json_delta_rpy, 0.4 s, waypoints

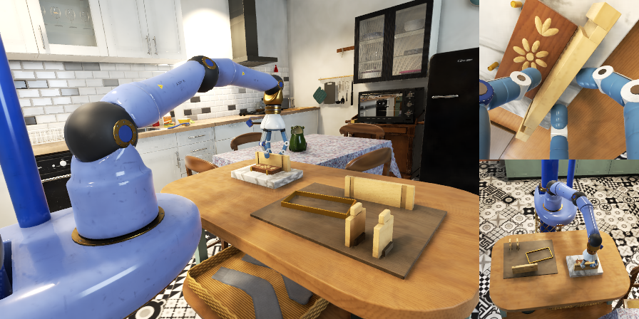R 655 138 84, -10 0 -100, 100 0 -10, 38, tips 0 -28 147, 23 13 147, -23 14 147. Base. Camera -56 -489 299, 64 73 -23, 74 -67 -8

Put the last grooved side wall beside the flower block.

{"arm": {"position": {"x": -0.7, "y": -5.3, "z": 18.3}, "thumb": {"thumb_x": 0.0, "thumb_y": 0.4, "thumb_z": -0.1}, "index": {"index_x": -0.1, "index_y": -0.4, "index_z": -0.1}, "middle": {"middle_x": 0.0, "middle_y": 0.4, "middle_z": -0.5}}, "base": {"forward": 0.1, "left": -0.1, "turn_left": 0.0}}
